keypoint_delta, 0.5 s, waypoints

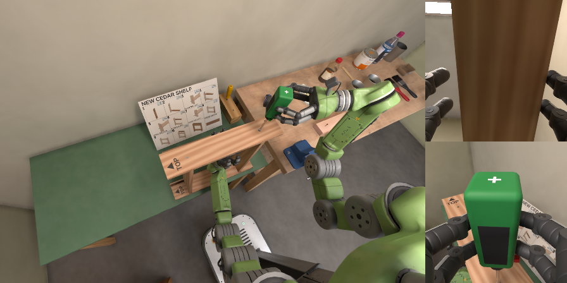R 253 454 350, -94 34 7, 8 -1 100, 35, tips 19 -24 146, 18 26 145, -18 25 145, -18 -26 146. L 121 629 288, 0 -100 0, -40 0 91, 100, tips 19 58 147, 18 -58 147, -18 -58 146, -18 58 147. Base. Camera 1035, 10 90 43, 99 -11 0

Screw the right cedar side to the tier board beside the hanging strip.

R498512507501500513498501484t500542475i499446464m499447463r499555463 L499501501498500506502499497t500500500i500500500m500500500r500500500 B500500500
